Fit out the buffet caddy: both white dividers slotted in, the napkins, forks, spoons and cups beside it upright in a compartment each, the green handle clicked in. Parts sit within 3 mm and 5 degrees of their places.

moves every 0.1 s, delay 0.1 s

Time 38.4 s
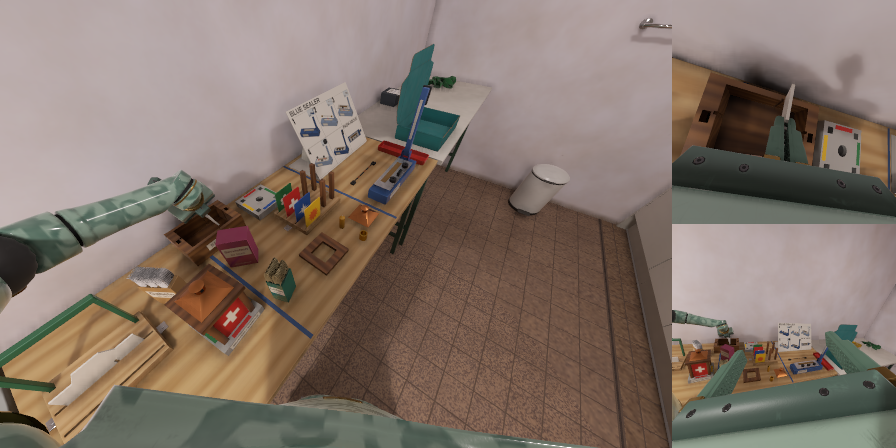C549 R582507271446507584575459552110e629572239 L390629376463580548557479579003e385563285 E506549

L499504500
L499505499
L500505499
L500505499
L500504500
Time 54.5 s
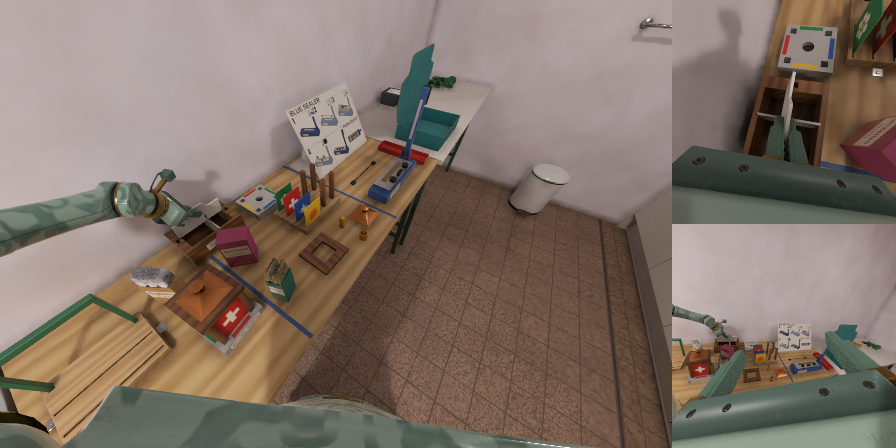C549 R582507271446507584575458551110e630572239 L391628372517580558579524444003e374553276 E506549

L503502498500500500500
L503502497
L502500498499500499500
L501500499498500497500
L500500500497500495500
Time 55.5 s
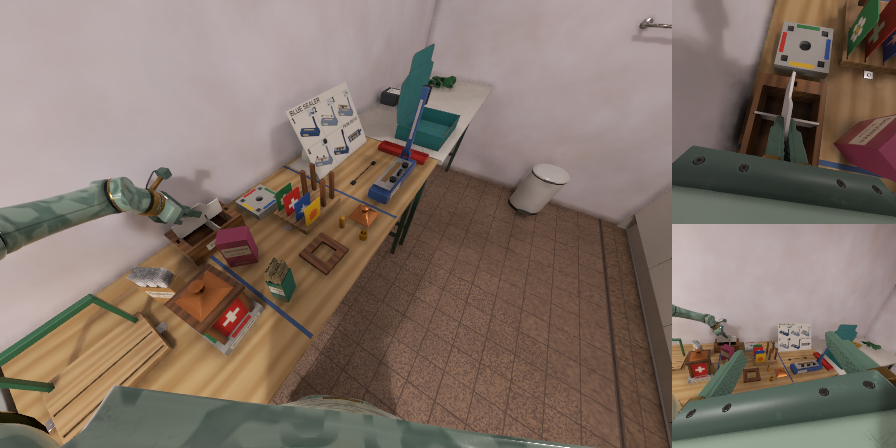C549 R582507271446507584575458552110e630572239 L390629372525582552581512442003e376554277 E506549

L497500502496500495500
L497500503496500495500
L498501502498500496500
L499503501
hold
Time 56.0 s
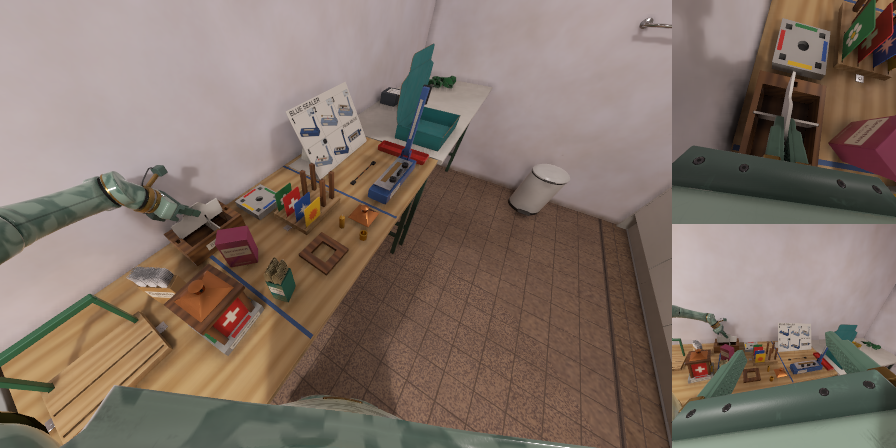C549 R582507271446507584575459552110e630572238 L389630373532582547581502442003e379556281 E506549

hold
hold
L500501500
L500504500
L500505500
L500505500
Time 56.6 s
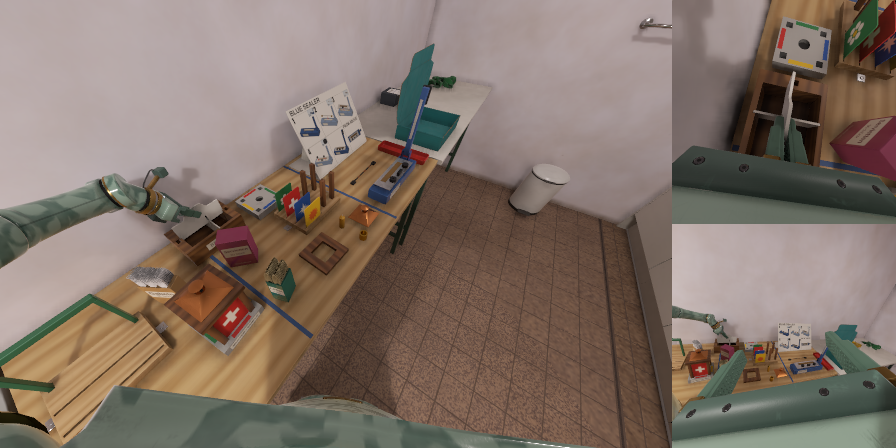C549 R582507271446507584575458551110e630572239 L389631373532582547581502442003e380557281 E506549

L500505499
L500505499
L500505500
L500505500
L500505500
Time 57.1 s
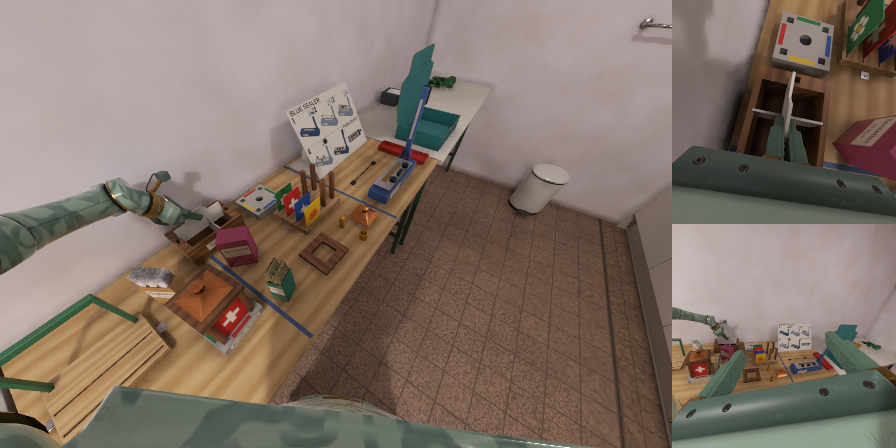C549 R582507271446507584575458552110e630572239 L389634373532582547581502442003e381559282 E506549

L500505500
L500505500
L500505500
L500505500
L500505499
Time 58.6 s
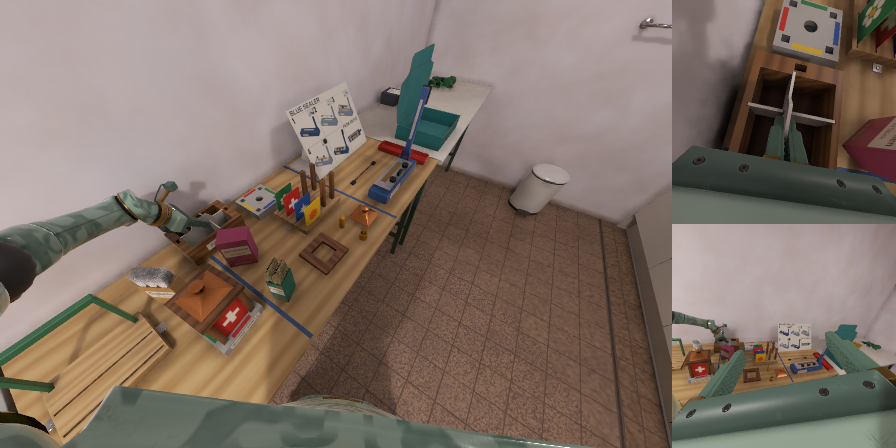C549 R582507271446507584575458551110e630572239 L389643373532582547581502442003e385565284 E506549

hold
hold
L499501500500500499516
hold
L500500500500500500500
hold
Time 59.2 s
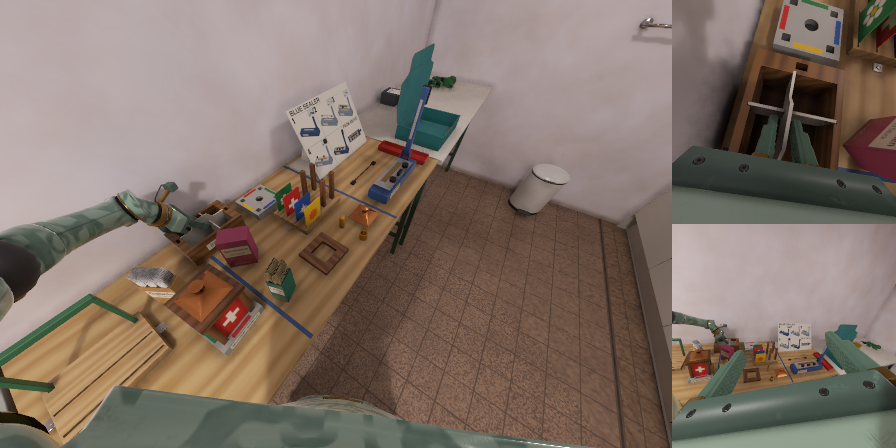C549 R582507271446507584575459552110e630572238 L389643373533582547581501442019e385565285 E506549

hold
hold
hold
hold
L500491499
L500481499
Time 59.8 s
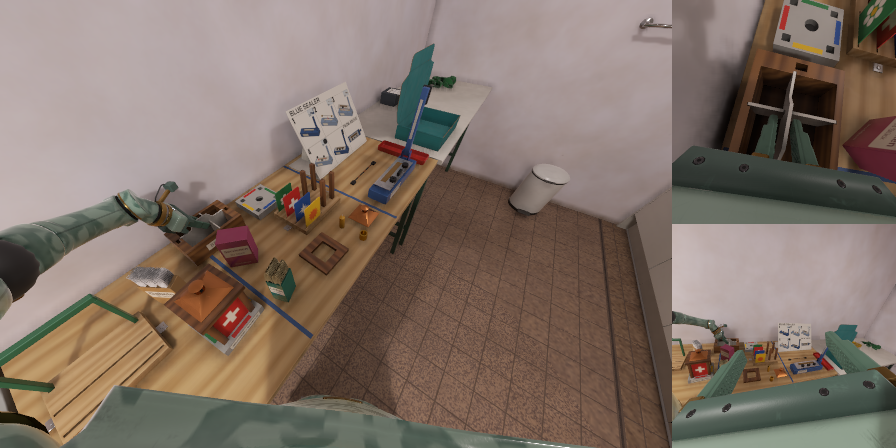C549 R582507271446507584575458551110e630572239 L389643373532582547581501442019e385565284 E506549

L500472499
L502467499502499499500
L509466496506498496500
L517468493510497493500
L521471491513496491500
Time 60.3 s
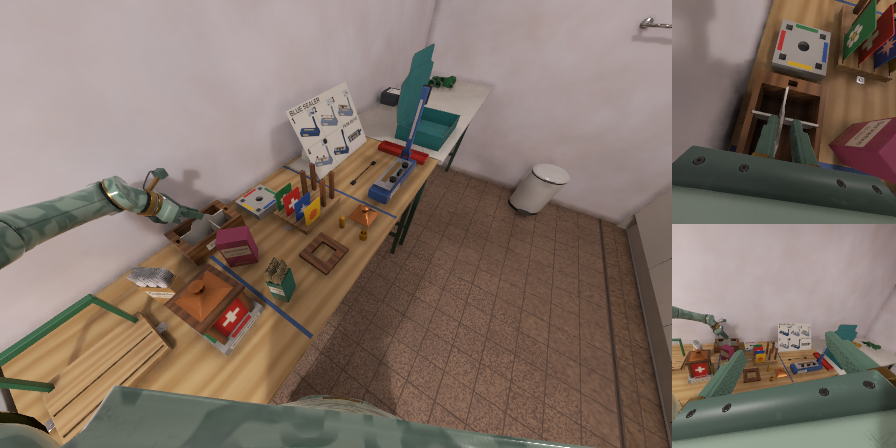C549 R582507271446507584575459552110e630572238 L391629373533580550582502443019e377557278 E506549

L522472490515496490500
L522474491515496490500
L522474491515496490500
L523473490515496490500
L525470488514496490500
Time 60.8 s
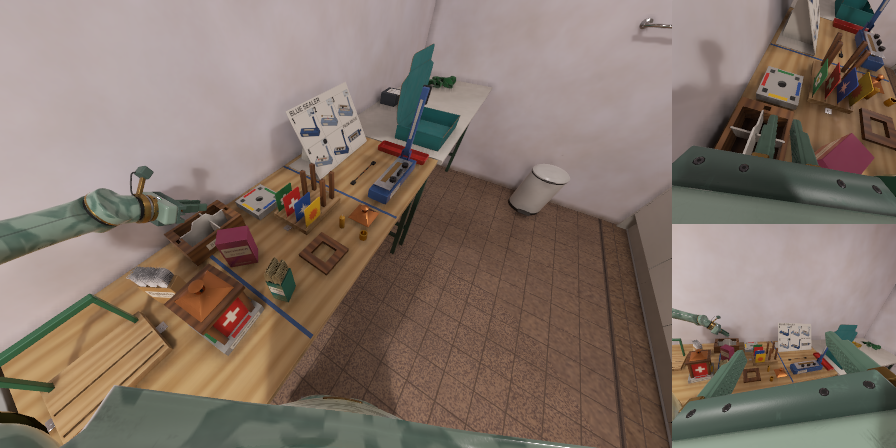C549 R582507271446507584575459552110e630572239 L402615368540558571587502450019e369553264 E506549

L528466486512494491500
L531463485510493492500
L529466486505493495500
L524474488500494498500
L520478488498494500500
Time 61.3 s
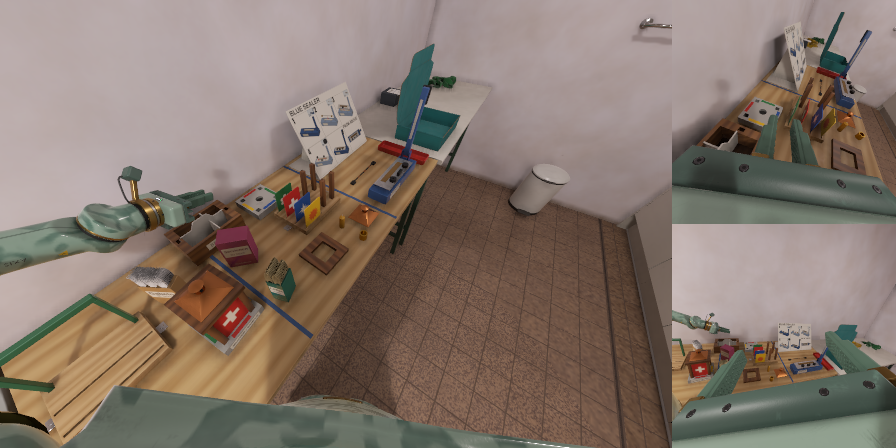C549 R582507271446507584575458551110e630572239 L416598361538537585592498460019e365546257 E506549

L523475486497493501500
L528470483494491502500
L529469482493491504500
L528472482494492504500
L521478486495494503500
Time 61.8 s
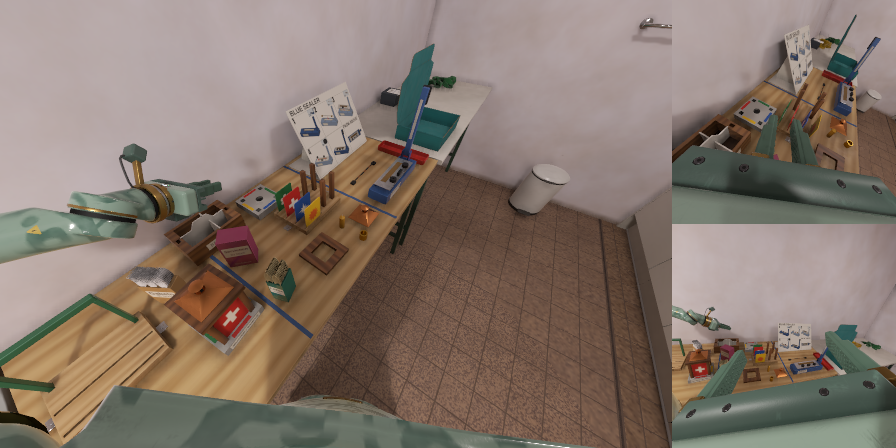C549 R582507271446507584575458551110e630572239 L429584353524544586596499474019e365542257 E506549

L514484490497495502500
L508491495
hold
hold
hold
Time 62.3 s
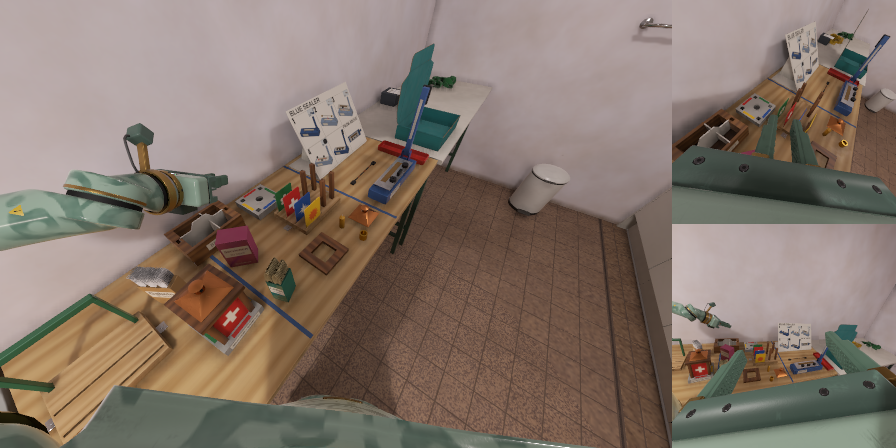C549 R582507271446507584575459551110e630572239 L436576349516549586598501480019e367541263 E506549

B499500502
B496502508
B490504519
B484506531
L498499497500500500500 B479508542
B474510552
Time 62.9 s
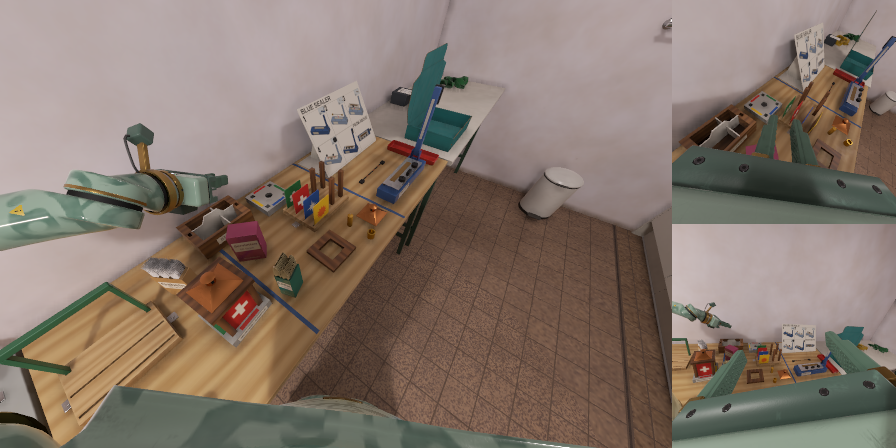C549 R582507271446507584575459552110e629572238 L436577349516549586598501480019e367541262 E506549

B469511561
B465512568
B462513574
B460514578
B459514580
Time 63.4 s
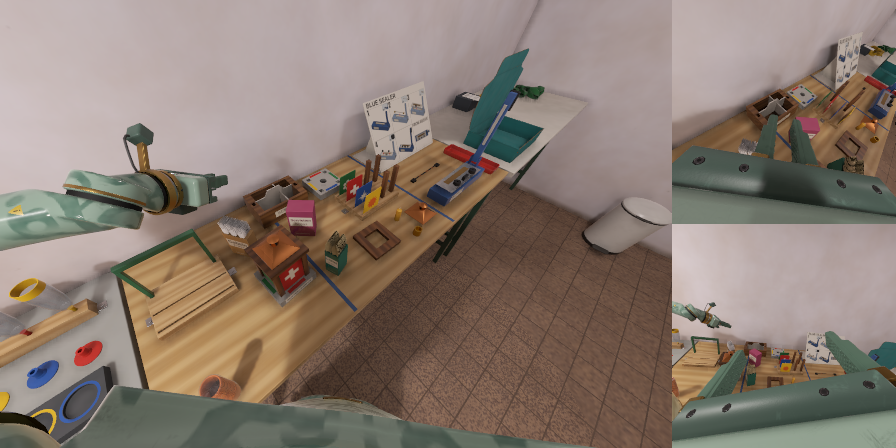C549 R582507271446507584575459552110e630572238 L436576349516549585598501480019e367541262 E506549

B459514581
B459514580
B460514577
B463513572
B467512566
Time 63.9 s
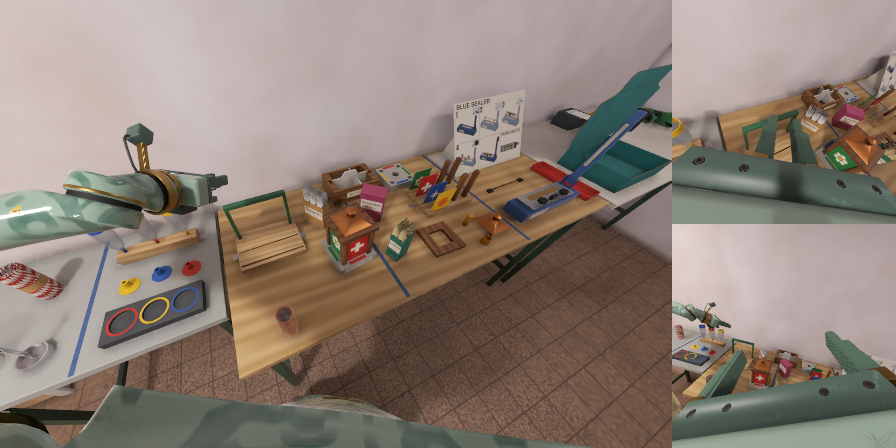C549 R582507271446507584575458552110e630572239 L436576349517549585598501480019e367541262 E506549

B471511558
B475509549
B480507539
B486505528
B492503516
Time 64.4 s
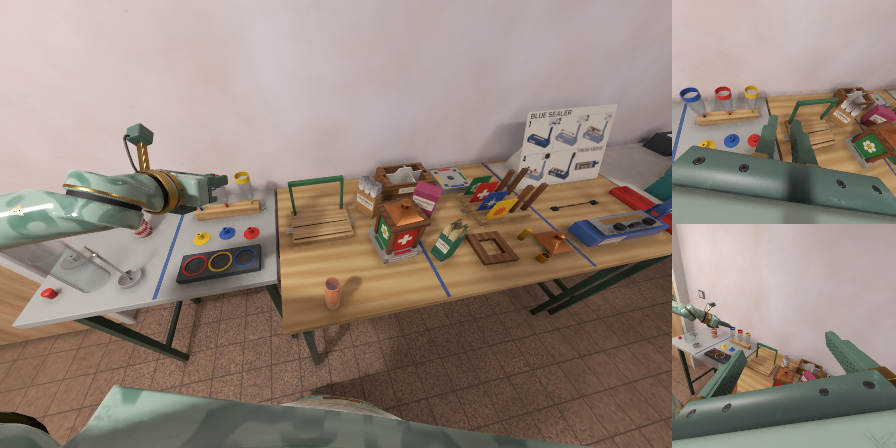C549 R582507271446507584575458551110e630572239 L436576349517549586598501480019e367541263 E506549

hold
hold
hold
hold
hold
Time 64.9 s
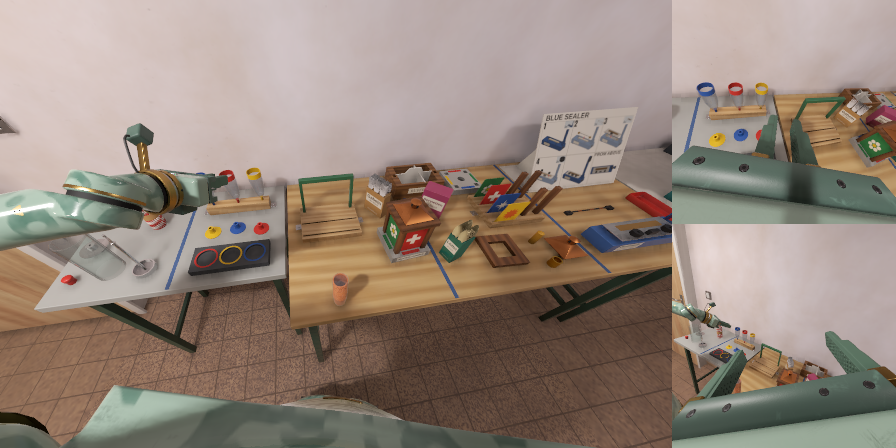C549 R582507271446507584575459552110e630572238 L436576349516549585598501480019e367541262 E506549

R491497505498498500460
R482494513496495500460
R470491521495492499474
R461490526493489499500
R455492529492488498500
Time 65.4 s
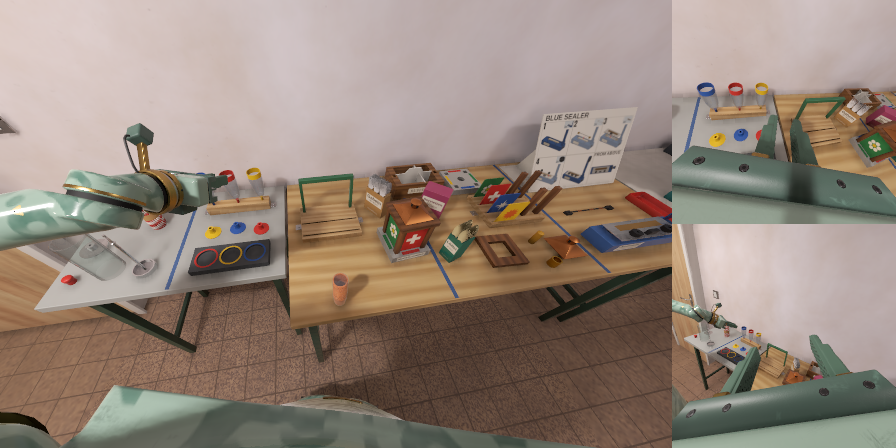C549 R575505276441511580571461558070e632566239 L436576349516549585598501480019e367541262 E506549

R454494529493488498500
R461497524494489498500
R470499519495491499500
R476499517496493500500e501474507
R473500520495493500500e493486537
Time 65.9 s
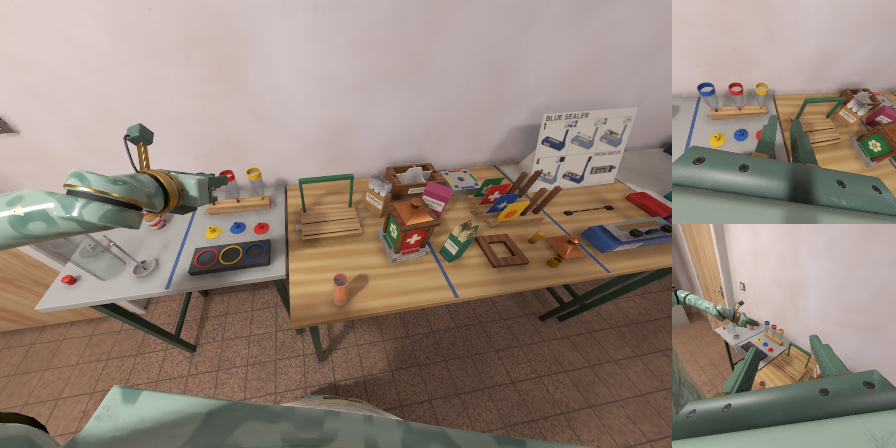C549 R554502290428524565557467576070e638544236 L436576349516549586598501481019e367541262 E506549

R463503525494490499500
R456510529492487497500
R455520529492487495500
R460530524492487495500
R468539519493488496500
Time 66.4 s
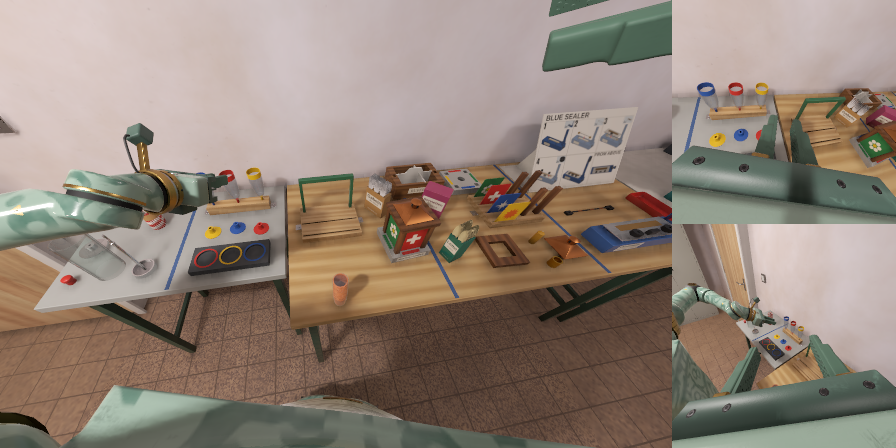C549 R536507303418534546540476588070e629540262 L436576349516549585598501481019e367541262 E506549

R475547514494490496500
R482553510495491496500
R487556506496492496500
R491556504497493496500
R493557502497493496500
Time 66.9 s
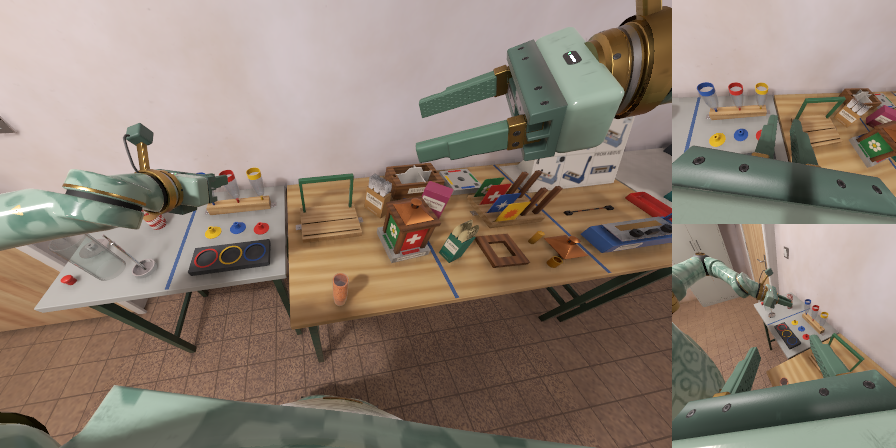C549 R523531311415545527521484596070e622551271 L436576349516549585598501480019e367541262 E506549

R494557502497493496500
R494557502497494496500
R494556502497494496500
R495556502496493496500
R495556502496493496500
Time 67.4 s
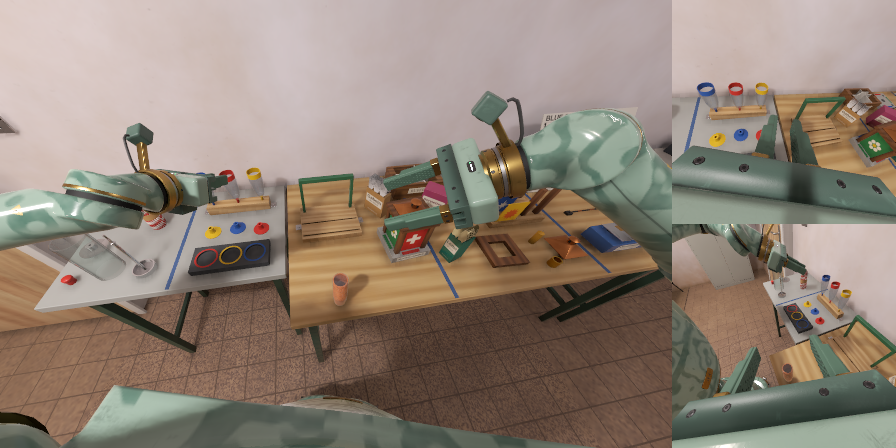C549 R519562312415551514508488599070e621563268 L436576349516549585598501480019e367541262 E506549

R494557502497494496500
R494557502497494496500
R494556502497494496500
R495556502497494496500
R495555502497494496500
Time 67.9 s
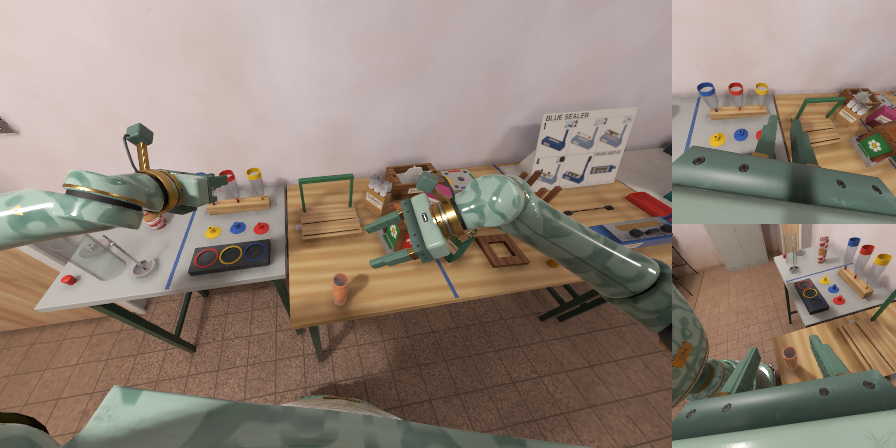C549 R516592314418557500496494600070e615573267 L436576349516549585598501480019e367541262 E506549

R495553502497494496500
R495546502497494497500
R497535501498496497500
R498522500499498498500
R499509500
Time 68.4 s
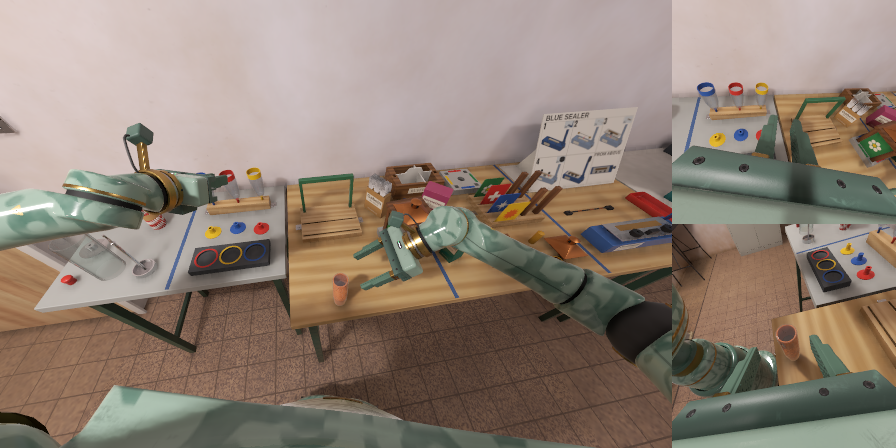C549 R514617315422561488485500599070e608581270 L436576349516549585598501480019e367541262 E506549

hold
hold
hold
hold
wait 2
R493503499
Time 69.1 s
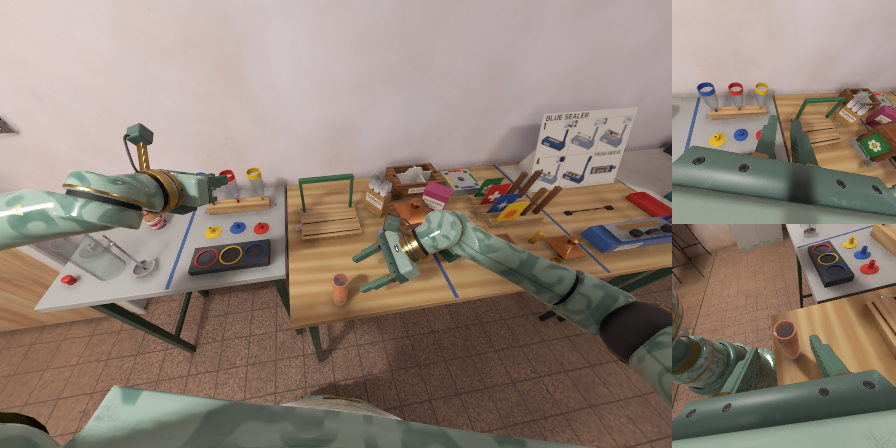C549 R513620315422562488484500599070e607581270 L436576349516549585598501480019e367541262 E506549

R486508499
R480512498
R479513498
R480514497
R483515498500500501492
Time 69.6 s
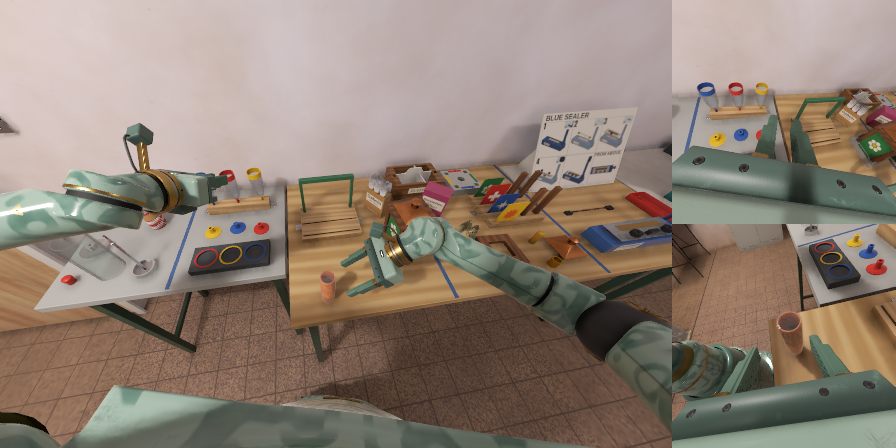C549 R505625315422562487484500599070e601585272 L436576349516549585598501480019e367541262 E506549

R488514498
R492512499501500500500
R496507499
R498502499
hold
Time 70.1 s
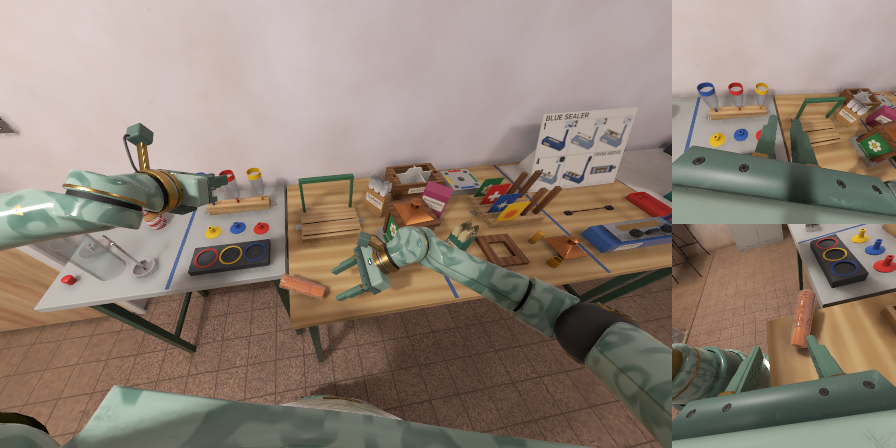C549 R500631314422561488484500599062e596588272 L436576349516549585598501480019e367541262 E506549

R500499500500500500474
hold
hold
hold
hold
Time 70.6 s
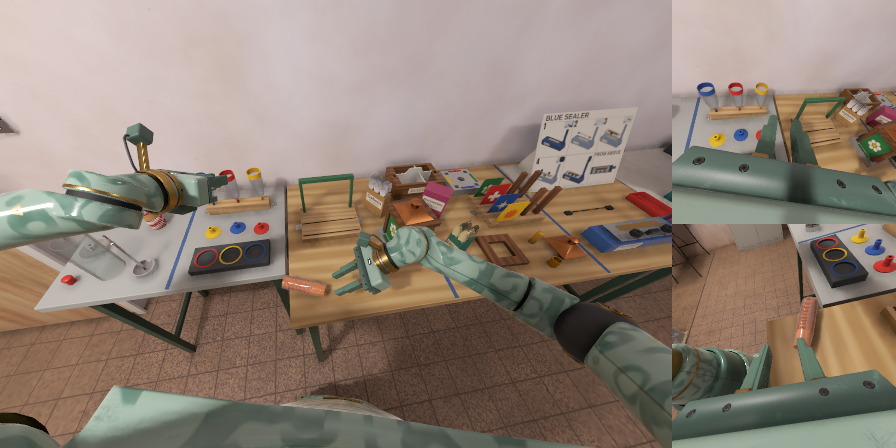C549 R500631314422561488484500599036e596588272 L436576349516549585598501480019e367541262 E506549

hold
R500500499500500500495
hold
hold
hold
